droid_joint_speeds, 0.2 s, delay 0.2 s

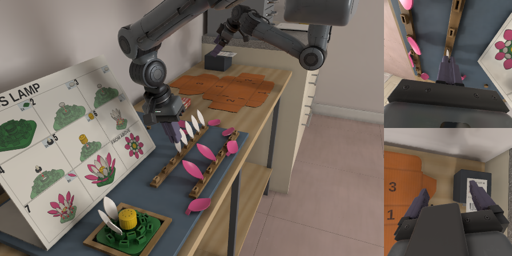R joints -5 3 -1 123 29 -79 -51, 494 -309 133, 60 -11 -79, 27 -90 33, 94. L joints -5 92 -25 111 -64 10 24, 262 447 76, -16 -29 -94, 98 7 -19, 3. Torso joints 437. Base. Camera -158 1121 512, 43 -78 -46, -88 -48 0

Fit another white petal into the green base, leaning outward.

[0.00, 0.00, 0.00, 0.00, 0.00, 0.00, 0.00, 0.00, 0.01, 0.12, -0.02, 0.08, 0.06, 0.08, 0.07, 1.00, 0.000, 0.000, 0.000, 0.00]
